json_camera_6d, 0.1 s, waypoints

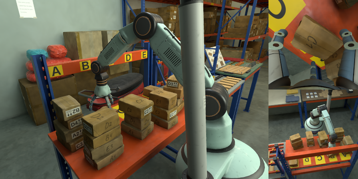R -178 110 947, 3 93 37, -43 34 -84, 142, tips 0 -82 146, 73 42 145, -70 40 146. Base. Camera 545, -2 -93 -37
{"arm": {"position": [-0.178, 0.110, 0.947], "rotation": [0.905, 0.133, -0.405, -0.426, 0.342, -0.838], "gripper": 0.142, "thumb": [0.000, -0.082, 0.146], "index": [0.073, 0.042, 0.145], "middle": [-0.070, 0.040, 0.146]}, "base": [0.000, 0.000, 0.000]}

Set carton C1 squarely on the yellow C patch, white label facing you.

{"arm": {"position": [-0.178, 0.139, 0.957], "rotation": [0.910, 0.130, -0.394, -0.414, 0.343, -0.843], "gripper": 0.138, "thumb": [0.000, -0.079, 0.147], "index": [0.067, 0.039, 0.147], "middle": [-0.063, 0.036, 0.147]}, "base": [0.000, 0.000, 0.000]}
